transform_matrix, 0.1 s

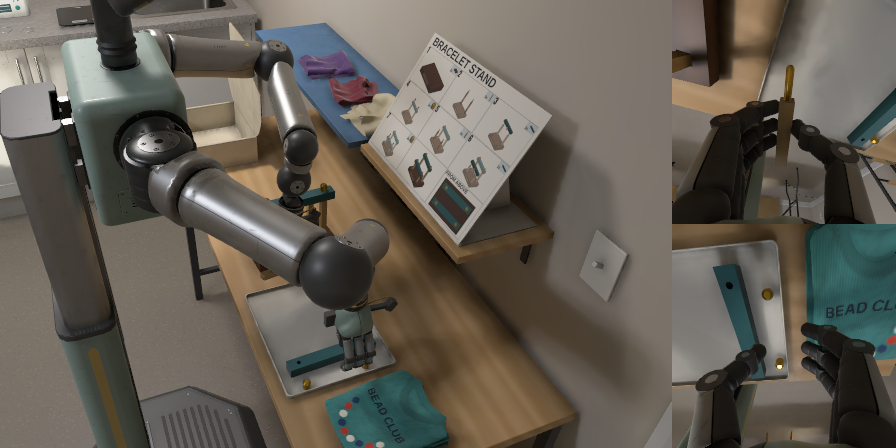R 380 -333 101, 0 0 -100, -1 -100 0, 40, tips 0 -30 145, 23 28 147, 0 28 146, -23 28 147. L 337 -44 113, -14 -8 -99, 29 -96 3, 10, tips 0 15 144, 23 -13 146, 0 -13 146, -23 -13 146. Base. Camera -17 -1105 1113, 33 72 -61, 92 -39 3
right matrix: 1.000 -0.008 0.001 0.380 -0.008 -1.000 -0.004 -0.333 0.001 0.004 -1.000 0.101; gripper: 0.040; thumb: 0.000 -0.030 0.145; index: 0.023 0.028 0.147; middle: 0.000 0.028 0.146; ring: -0.023 0.028 0.147
left matrix: 0.946 0.292 -0.144 0.337 0.283 -0.956 -0.076 -0.044 -0.160 0.031 -0.987 0.113; gripper: 0.010; thumb: 0.000 0.015 0.144; index: 0.023 -0.013 0.146; middle: 0.000 -0.013 0.146; ring: -0.023 -0.013 0.146
base: 0.000 0.000 0.000

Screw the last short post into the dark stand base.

right matrix: 1.000 -0.008 0.001 0.380 -0.008 -1.000 -0.005 -0.334 0.002 0.005 -1.000 0.101; middle: 0.000 0.028 0.147
left matrix: 0.878 0.430 -0.212 0.337 0.413 -0.903 -0.119 -0.043 -0.243 0.017 -0.970 0.138; gripper: 0.000; thumb: 0.000 -0.007 0.133; index: 0.023 -0.001 0.142; middle: 0.000 -0.001 0.141; ring: -0.023 -0.001 0.141
